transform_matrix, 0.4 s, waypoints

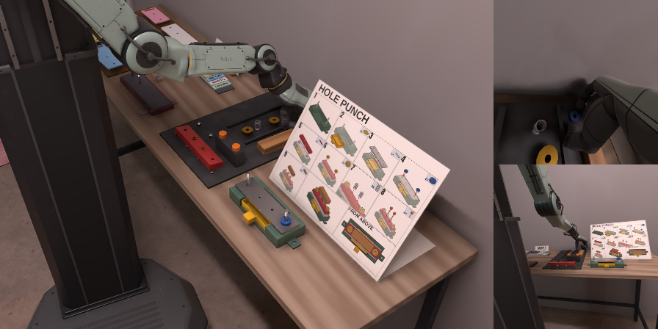R 16 628 4, 0 0 -100, 46 89 0, 19, tips 22 30 129, 23 83 131, 8 52 89, -14 48 79. Base. Camera 1073 6 921, -70 30 -65, 39 92 0
matrix: -0.889 0.458 -0.001 0.016 0.458 0.889 0.003 0.628 0.002 0.002 -1.000 0.004; gripper: 0.019; thumb: 0.022 0.030 0.129; index: 0.023 0.083 0.131; middle: 0.008 0.052 0.089; ring: -0.014 0.048 0.079
base: 0.000 0.000 0.000

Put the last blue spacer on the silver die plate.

matrix: -0.889 0.458 -0.001 0.016 0.458 0.889 0.003 0.628 0.002 0.003 -1.000 0.004; gripper: 0.009; thumb: 0.022 0.035 0.129; index: 0.024 0.073 0.131; middle: 0.008 0.053 0.089
